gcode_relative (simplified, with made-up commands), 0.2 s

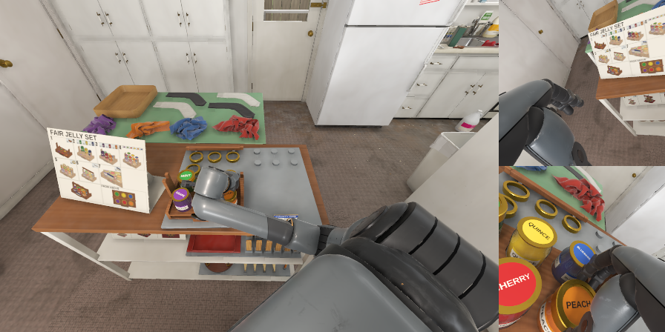R 504 -213 119, -1 0 -100, 64 -77 0, 65, tips 16 5 123, 27 87 125, 6 87 125, -13 42 57. L 416 421 444, 0 0 -100, -100 0 0, 96, tips 17 13 122, 29 -106 123, 6 -107 125, -18 -107 121. Base. Head -35 46. Camera 117 -45 693, 57 -40 -72, -57 -82 0

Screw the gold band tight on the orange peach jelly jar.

T1 G91 G1 X-0.3 Y0.7 Z0.9 A0.2 B0.0 C11.9 S67.9
T1 M100 (thumb) -0.3 -1.8 -0.1
T1 M100 (index) 0.0 1.3 0.0
T1 M100 (middle) 0.0 1.2 0.1
